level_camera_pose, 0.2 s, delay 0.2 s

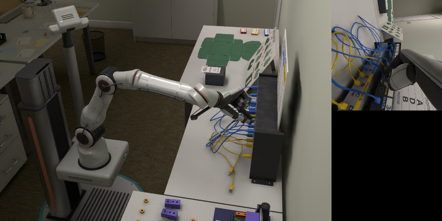R 326 943 1351, 75 64 -17, 27 -6 96, 0, tips 23 52 176, 23 81 179, 9 64 89, -14 61 79, -31 60 72. Base. Camera 1144, -2 55 83, 100 3 0
R581736588575564483527494596000t500500500i500500500m500500500r500500500l500500500 B500500500

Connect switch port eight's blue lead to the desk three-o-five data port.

R582736587575564483527494596004t500496500i500503499m500500501l501500500
